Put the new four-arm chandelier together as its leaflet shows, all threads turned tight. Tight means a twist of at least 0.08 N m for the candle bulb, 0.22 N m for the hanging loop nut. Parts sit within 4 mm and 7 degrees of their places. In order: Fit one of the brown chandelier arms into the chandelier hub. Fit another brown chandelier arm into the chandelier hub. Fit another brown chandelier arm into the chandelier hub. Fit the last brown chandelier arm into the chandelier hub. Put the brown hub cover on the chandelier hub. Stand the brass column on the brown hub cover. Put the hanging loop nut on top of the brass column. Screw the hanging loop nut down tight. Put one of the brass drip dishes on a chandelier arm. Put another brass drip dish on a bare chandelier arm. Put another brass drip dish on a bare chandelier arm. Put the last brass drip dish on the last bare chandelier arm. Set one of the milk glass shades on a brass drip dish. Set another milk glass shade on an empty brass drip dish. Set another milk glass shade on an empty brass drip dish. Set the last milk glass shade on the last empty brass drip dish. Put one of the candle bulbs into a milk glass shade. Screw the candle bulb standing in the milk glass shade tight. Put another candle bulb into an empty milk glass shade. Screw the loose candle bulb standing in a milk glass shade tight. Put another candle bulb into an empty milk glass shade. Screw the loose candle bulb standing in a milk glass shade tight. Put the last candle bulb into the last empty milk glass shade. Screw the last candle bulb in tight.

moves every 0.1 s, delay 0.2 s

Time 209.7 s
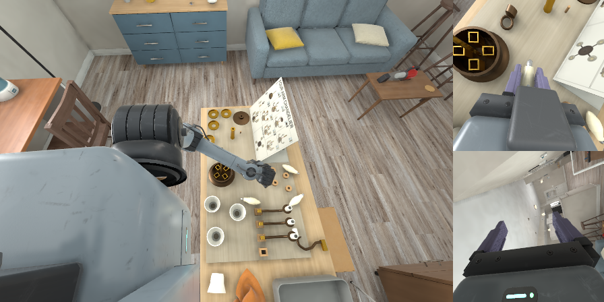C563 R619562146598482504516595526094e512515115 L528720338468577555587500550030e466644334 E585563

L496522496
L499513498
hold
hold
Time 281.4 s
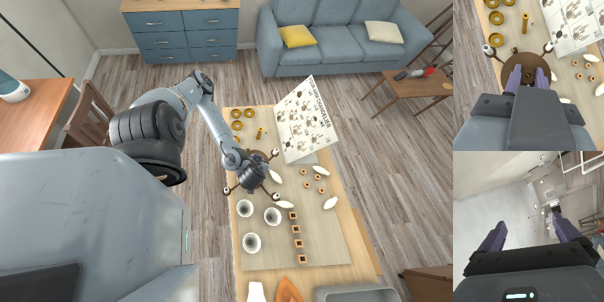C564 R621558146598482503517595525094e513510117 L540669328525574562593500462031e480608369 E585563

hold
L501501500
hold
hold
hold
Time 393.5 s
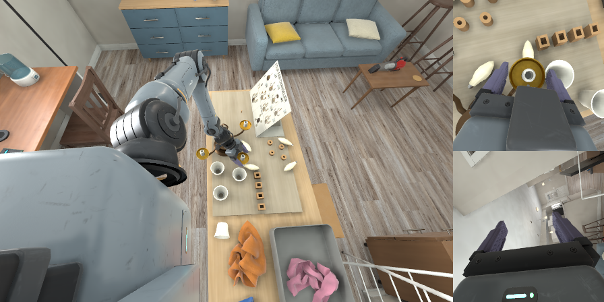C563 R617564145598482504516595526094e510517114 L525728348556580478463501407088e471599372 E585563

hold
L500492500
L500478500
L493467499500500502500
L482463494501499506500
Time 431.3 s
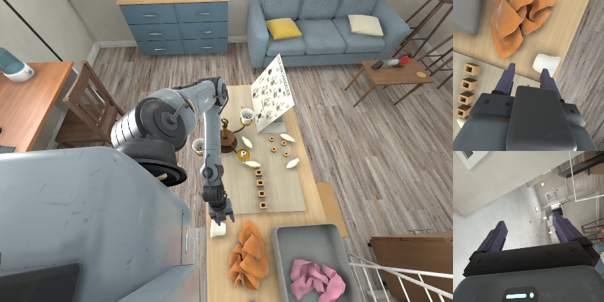C563 R618560142598482504516595526094e510512112 L501708261522589461403515479054e488611360 E585563

L500500500500500500495
L500500500
L500500500500500500495
hold
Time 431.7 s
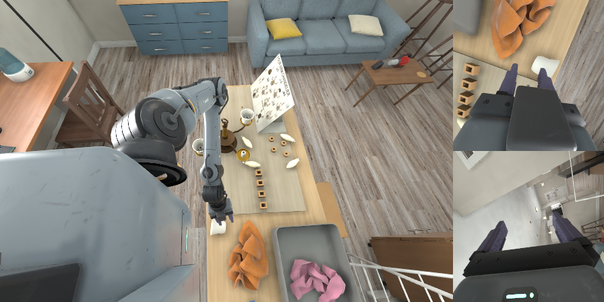C563 R618560142598482503516595526094e510512112 L501708261522589461403515479044e488611360 E585563

L500500500500500500495
hold
L500500500500500500495
hold
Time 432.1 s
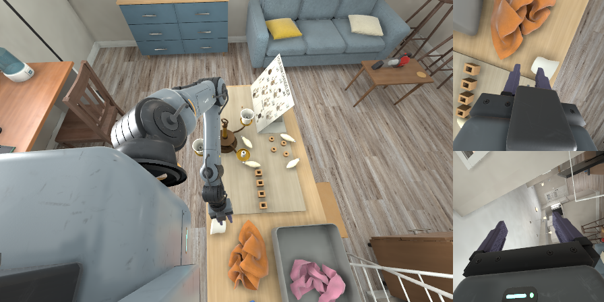C563 R618560142598482503516595526094e510512112 L501708261522589461403515479034e488611360 E585563

L500500500500500500495
hold
L500500500500500500495
hold
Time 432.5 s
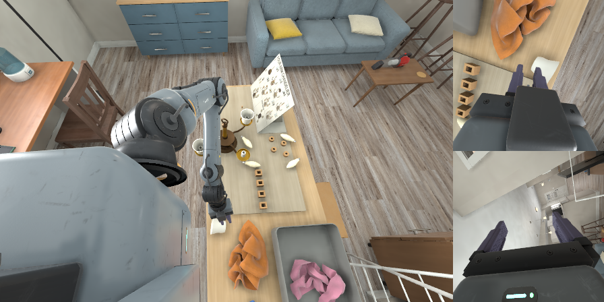C563 R618560142598482503516595526094e510512112 L501708261522589461403515479024e488611360 E585563

L500500500500500500495
hold
L500500500500500500496
hold
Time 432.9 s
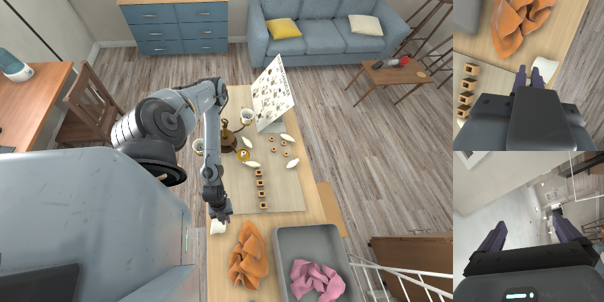C563 R618560142598482503516595526094e510512112 L501708261522589461403515479014e488611360 E585563

L500500500500500500497
hold
L500500500500500500497
L499500500500496502540
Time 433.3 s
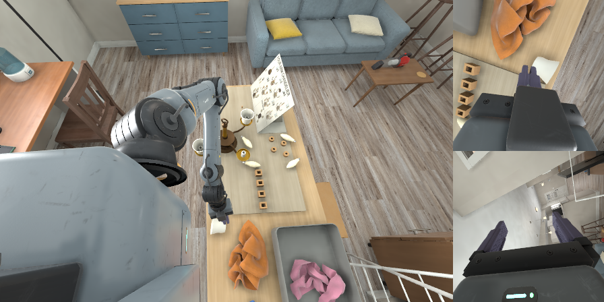C563 R618560142598482503516595526094e510512112 L501708261522589461403515479004e488611360 E585563

L497502499501487506540
L495504498502477510540
L495504498503468513540
L496503499504462514540
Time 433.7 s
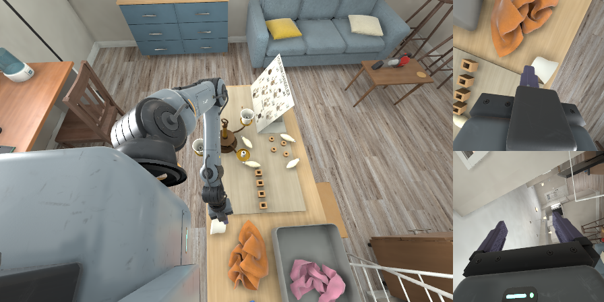C563 R618560142598482503516595526094e510512112 L501708261522591464405511470000e488612359 E585563

L496503500505459513540e497520486
L496504500505458511540e490524484
L496504500505459509540e477528481
L494505499505464507540e468530479
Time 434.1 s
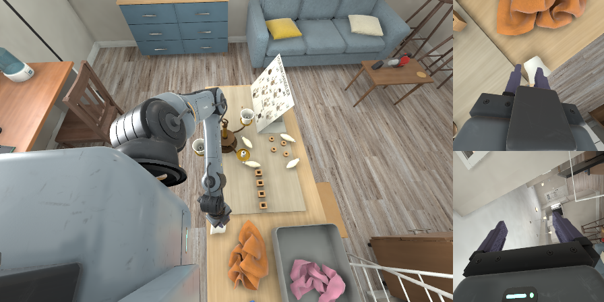C563 R618560142598482503516595526094e510512112 L499710261519596480434497425038e487620354 E585563

L490508496504471504540
L488513493503481502537
L489517492501491501500
L493517493
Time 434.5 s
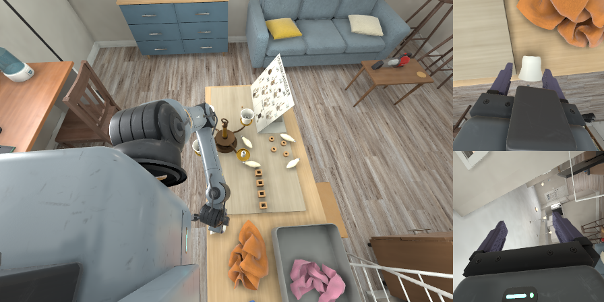C563 R618560142598482504516595526094e510512112 L496712260515599496483499402071e476631346 E585563

L497510497500500500500
hold
hold
hold
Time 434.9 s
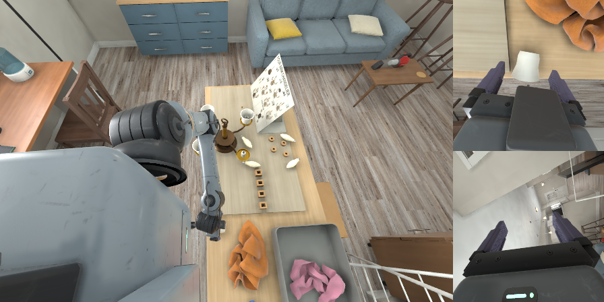C563 R618560142598482503516595526094e510512112 L493719257514599498491500400094e480633342 E585563

hold
hold
L500500499
hold
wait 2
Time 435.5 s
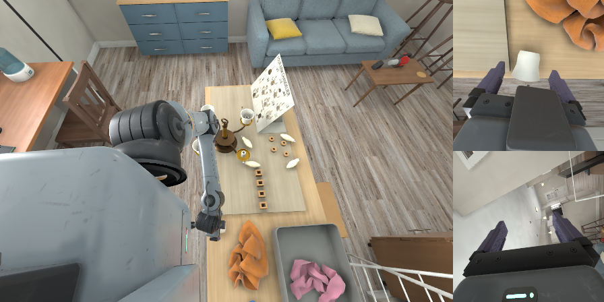C563 R618560142598482503516595526094e510512112 L492719257514599498490500400094e480633342 E585563

L501512500
L501525500e518502493
L501529500
L500527501
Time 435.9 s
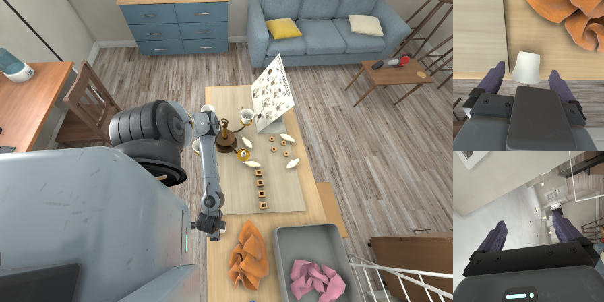C563 R618560142598482503516595526094e510512112 L493722257514599499491500400094e481634342 E585563

L498522500500500500500
L500516500
L501509500
hold
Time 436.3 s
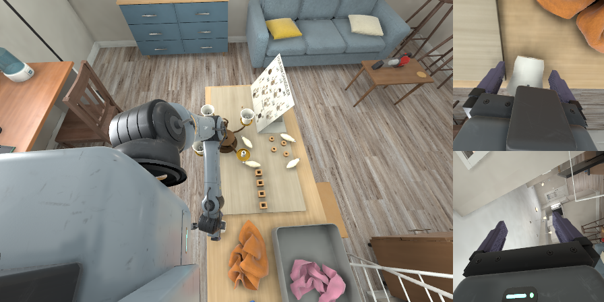C563 R618560142598482503516595526094e510512112 L493733257514599499490500400094e486635338 E585563

hold
hold
L500500500500500500495
hold
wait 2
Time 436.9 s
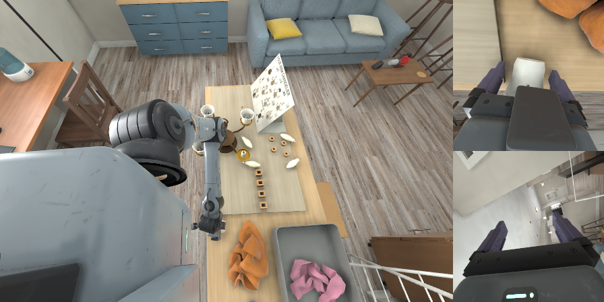C563 R618560142598482504516595526094e510512112 L493735257514599499490500400094e487636337 E585563

L500500500500500500495
hold
L500500500500500500495
hold
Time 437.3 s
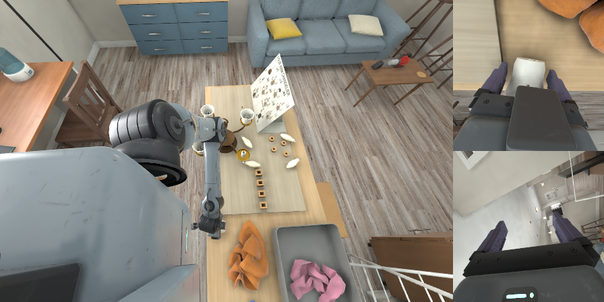C563 R618560142598482503516595526094e510512112 L493735257514599499490500400084e487636337 E585563

L500500500500500500495
hold
L500500500500500500495
hold
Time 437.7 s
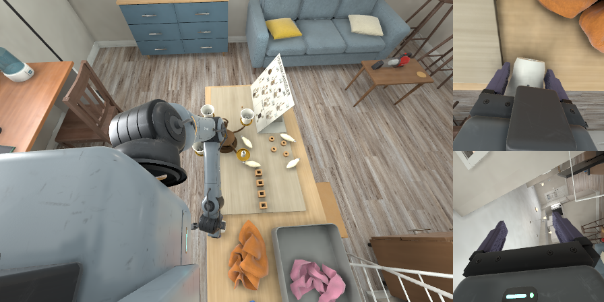C563 R618560142598482503516595526094e510512112 L493735257514599499490500400074e487636337 E585563

L500500500500500500495
hold
L500500500500500500495
hold
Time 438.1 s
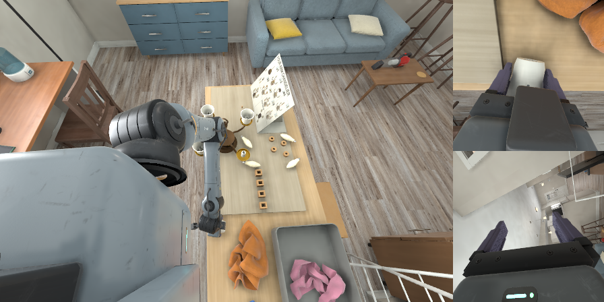C563 R618560142598482503516595526094e510512112 L493735257514599499490500400066e487636337 E585563

L500491500
L500476500
L500460500
L499448499e475495513
L499445498e458501508
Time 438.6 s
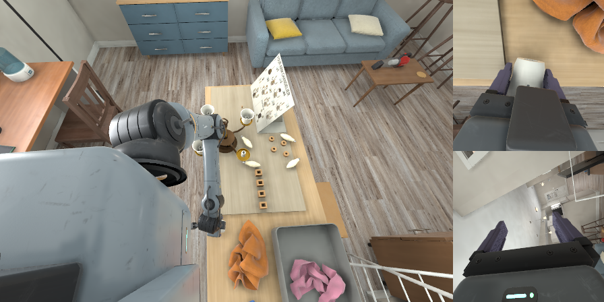C563 R618560142598482504516595526094e510512112 L493727257514599498490500400066e485635339 E585563

L500450499e442506500
L500458501e437506493
L500469501
L501478500
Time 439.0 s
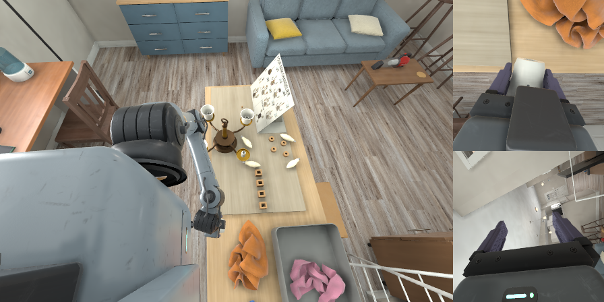C563 R618560142598482504516595526094e510512112 L492705257514599498490499400066e467635342 E585563

L501489500
L501497500500500500505
hold
hold
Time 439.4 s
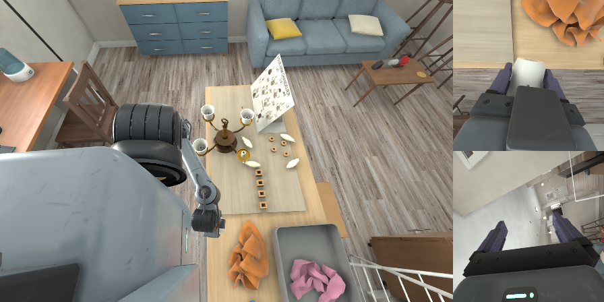C563 R618560142598482504516595526094e510512112 L493697257514599499490500400066e451636339 E585563

L499500500
hold
hold
hold
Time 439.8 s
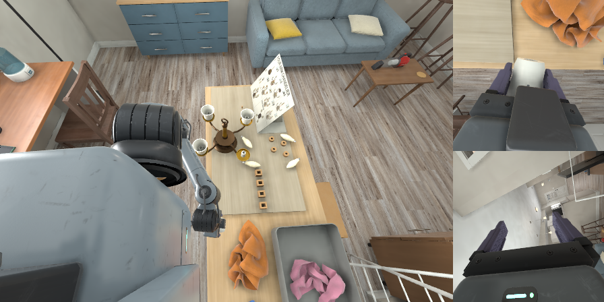C563 R618560142598482503516595526094e510512112 L493697257514599498490500400066e451636339 E585563

R500496500 L500496500e503497501
R500489500e499489500 L500489500e502490501
R500482500e499482500 L500482500e500483500
R500479500e499479500 L500478500e498480499
R500480500e500480500 L500479500e501480499
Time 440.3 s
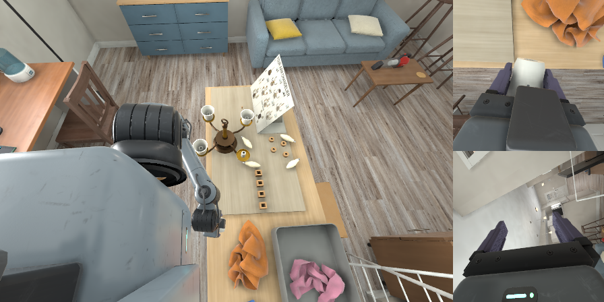C563 R618559142598482503516595526094e510511112 L493696257514599499490500400066e451634339 E585563

R500485500e502484500 L500484500e504483500
R500493500e502492500 Le504491500
hold
hold
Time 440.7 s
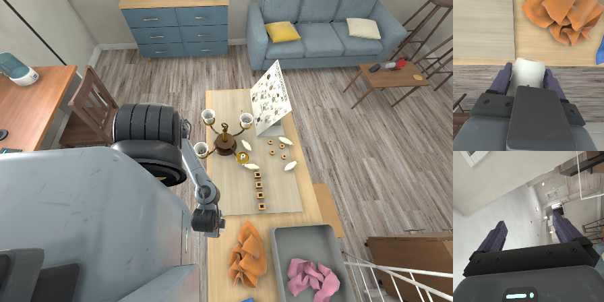C563 R617563145598482504516595526094e510515114 L492700259514599499491500400066e451639341 E585563

hold
hold
L509496513501500500500
L519493528502502499500
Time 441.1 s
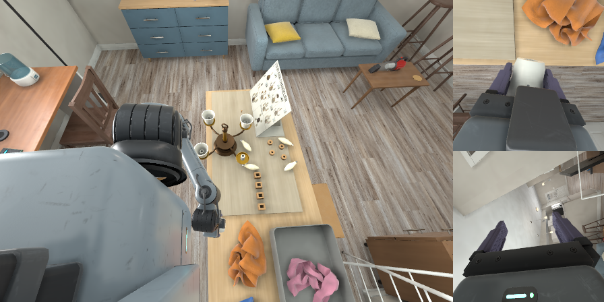C563 R617564145598482504516595526094e510516114 L492702259514599499491500400066e451640341 E585563

L525492541504506499500e450489490
L533489549507509498500e450493477
L534488555511513497500e464499472
L535488556515517497500e489504483
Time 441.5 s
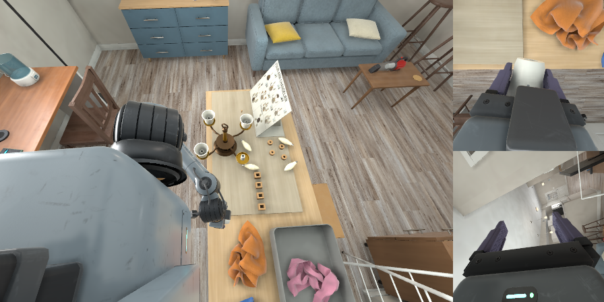C563 R617564145598482504516595526094e510516114 L499700270515599501486503401066e435637338 E585563

L536488557518520498500e507506497
L533488554519521500500e517505510
L533488552521522501500e526501523
L532488551522522502500e531498528
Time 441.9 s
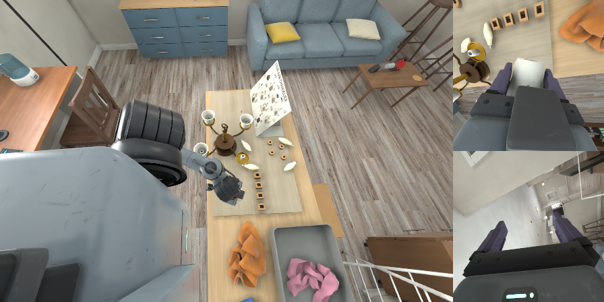C563 R617564145598482504516595526094e510516114 L513695294520597516463523410066e425638328 E585563

L531488550523522503500e534493532
L529489548523522505500e535490532
L528489547523521508500e536487531
L529489547524520509500e537483530
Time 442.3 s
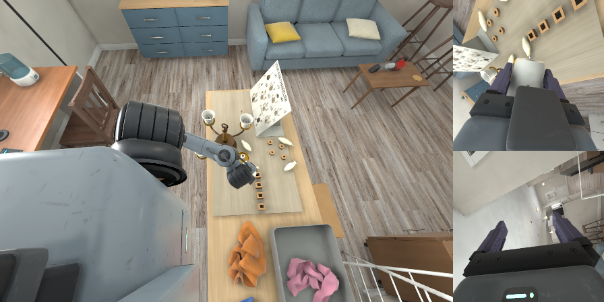C563 R617564145598482504516595526094e510516114 L527690317526588539436547439066e438636340 E585563

L529489546524519510500
L529488547525518511500
L529488547524516512500
L529487548524514513500
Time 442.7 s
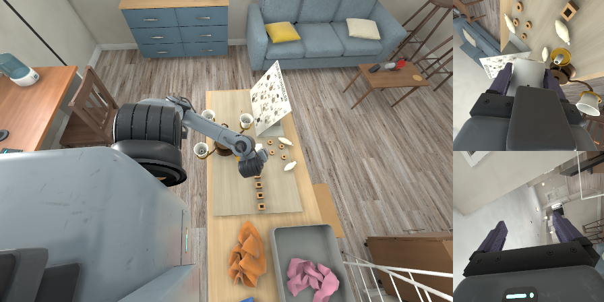C563 R617564145598482504516595526094e510516114 L540685338531573560416551481066e455629354 E585563

L527488545521512513500
L526489541519510512500
L524490537516508510500
L521491532513505508500
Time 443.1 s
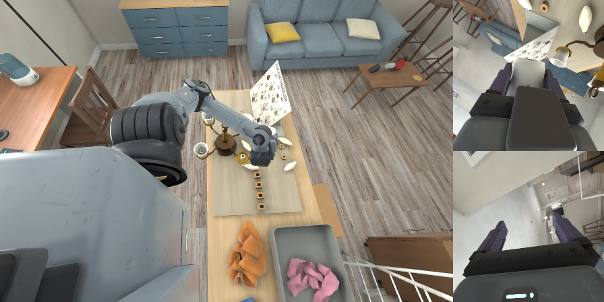C563 R617564145598482504516595526094e510516114 L552680358534555576407534517066e472618363 E585563

L519493529511504508500
L519493528510504508500
L520491531509503506500e529466504
L519492532508502505500e522466504
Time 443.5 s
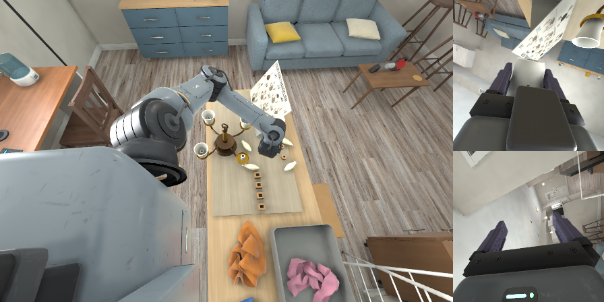C563 R617564145598482504516595526094e510516114 L561676373535543583406515531066e488608366 E585563

R500500500 L519493533507502505500e517470503
L521493534505502505500e514474501
L524493537503502503500e515476498
L523499535502501501500e517484496
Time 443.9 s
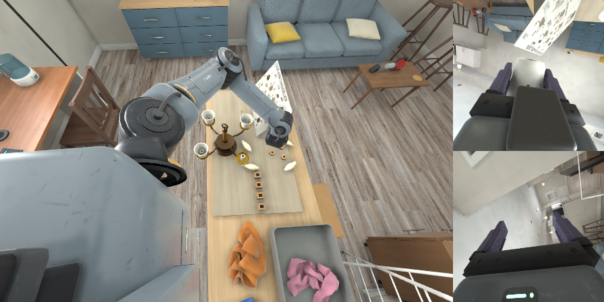C563 R617564145598482504516595526094e510516114 L570673388534535587407502536066e498594367 E585563

L519508527
L511511515
L505506504
hold
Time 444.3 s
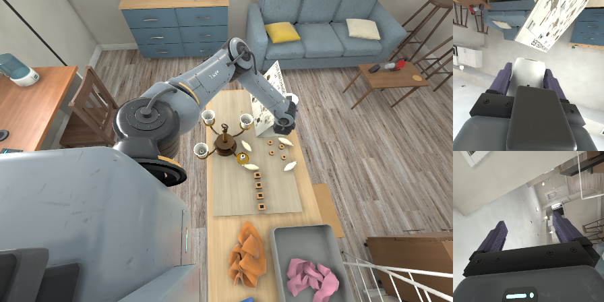C563 R617564145598482504516595526094e510516114 L580673403534532588407498536066e506588365 E585563

hold
L499501499
hold
hold
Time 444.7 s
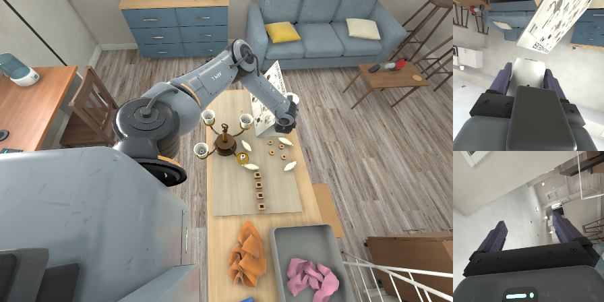C563 R617564145598482504516595526094e510516114 L581674404534533588407498537066e507588364 E585563

L499501500
hold
hold
hold
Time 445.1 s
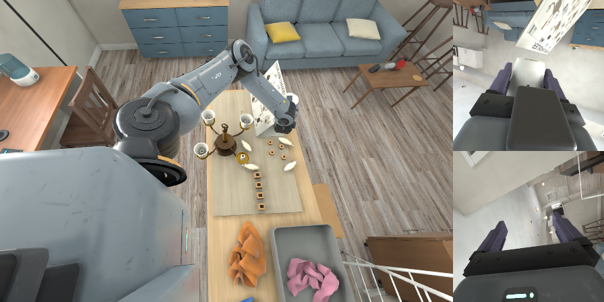C563 R617564145598482504516595526094e510516114 L581674404534533588407498537066e507588364 E585563

R500499500
R500495500e500495500 L500495500e500494500
R500487500e500487500 L500487500e500486500
R500479500e499480500 L501479500e499479501
R500475500e497476501 L500474500e498476502
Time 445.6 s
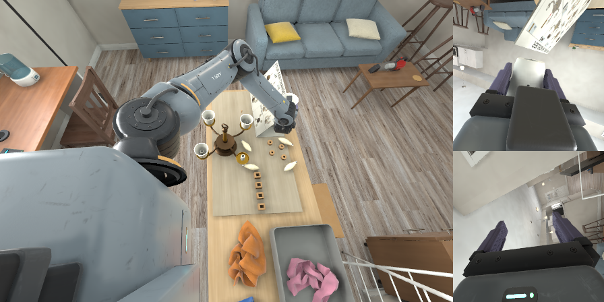C563 R617563145598482504516595526094e510516114 L580673404535533588407498537066e507588364 E585564

R500475500e497476501 L500475500e498476502
R500477500e498478500 L500477500e499477501
R500479500e500479500 L500479500e500478500
R500481500e502480500 L500480500e501479500
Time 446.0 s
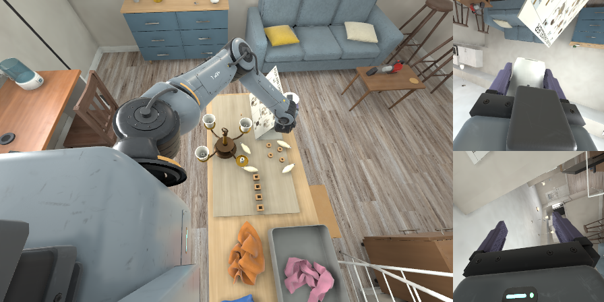C564 R615556146598482503516595526094e506510116 L580667406535533588407498538066e505583366 E585563

R500486500e506484499 L500485500e503482498
R500494500
hold
R500500500
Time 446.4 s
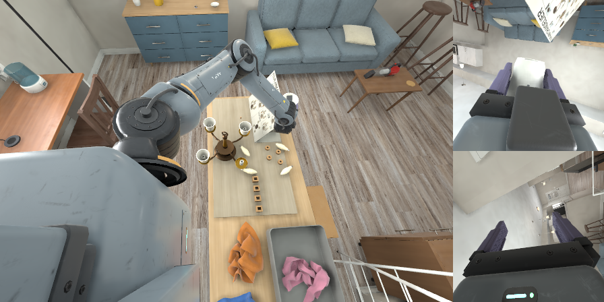C563 R615558145598482503516595526094e507511115 L579669405535533588407499537066e505583366 E585563

hold
hold
L491507492
L482516483
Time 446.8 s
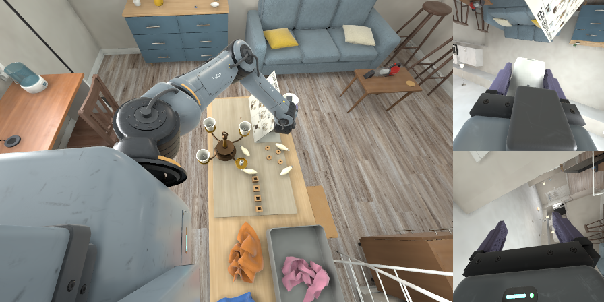C563 R615559145598482503516595526094e507511115 L579669405535533588407498537066e505583365 E585563

L473525475
L468529471
L465532468
L464533467
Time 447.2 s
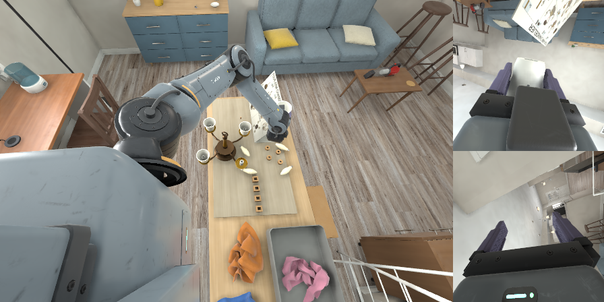C563 R615559146598482503516595526094e507511115 L570678397535533588407499537066e503587365 E585563

L464533466
L464533467
L464533467500501501500
L464533466
